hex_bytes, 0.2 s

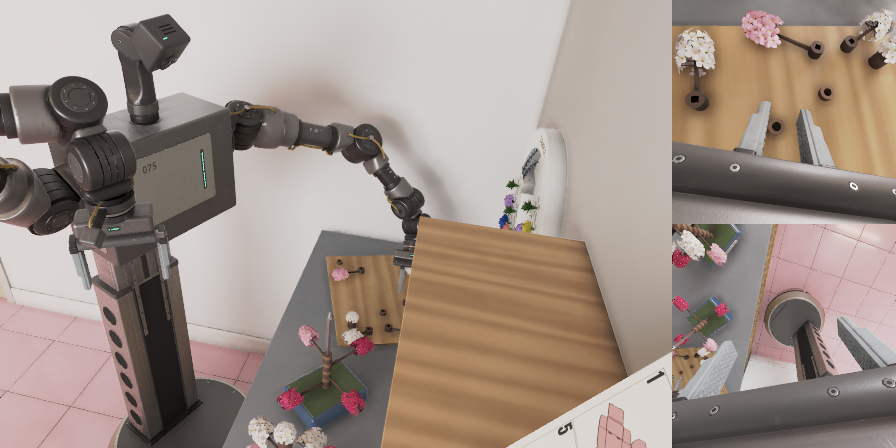R -317 546 665, 0 100 0, -96 0 -28, 110. L 264 1024 1220, -14 74 -66, -98 0 21, 30. Base. Camera 1086, 2 54 84, 100 -5 0

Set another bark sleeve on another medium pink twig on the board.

8008008008008008000007FF8047FE7F4807805BA6800800800
